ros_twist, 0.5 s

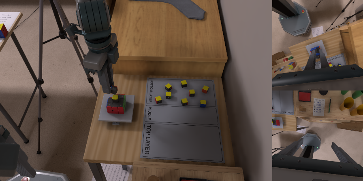R 422 -131 1196, 0 0 -100, 0 -100 0, 128. L 441 312 980, 0 -1 -100, 14 99 0, 17. Base. Camera 648 -196 1603, -14 62 -77, 98 17 -5

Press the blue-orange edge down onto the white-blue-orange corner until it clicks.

right_twist: {linear: {x: 0.000, y: 0.000, z: 0.000}, angular: {x: 0.00, y: 0.00, z: 0.00}}
right_gripper: {position: 0.128}
left_twist: {linear: {x: -0.020, y: 0.006, z: -0.008}, angular: {x: 0.00, y: -0.01, z: 0.18}}
left_gripper: {position: 0.009}
cmd_vel: {linear: {x: 0.000, y: 0.000}, angular: {z: 0.000}}
